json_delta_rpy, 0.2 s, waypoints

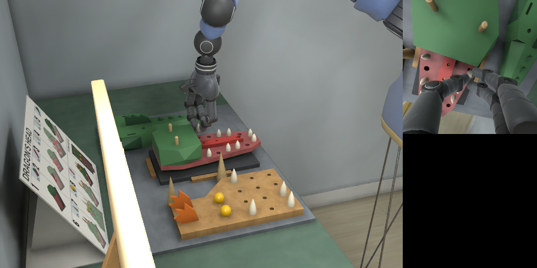R 716 -212 111, 9 -8 -99, 42 -90 11, 0, tips 0 -12 176, 15 13 178, -15 4 175. Base. Camera 870 1090 809, -10 -87 -49, -99 13 -3

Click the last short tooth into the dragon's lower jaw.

{"arm": {"position": {"x": -0.3, "y": 0.5, "z": -9.5}, "rotation": {"roll": -0.2, "pitch": -0.3, "yaw": 0.0}, "thumb": {"thumb_x": 0.0, "thumb_y": 6.6, "thumb_z": -2.4}, "index": {"index_x": 0.0, "index_y": -10.0, "index_z": -4.0}, "middle": {"middle_x": 0.0, "middle_y": 0.1, "middle_z": -0.3}}, "base": {"forward": 0.2, "left": -0.1, "turn_left": 0.0}}
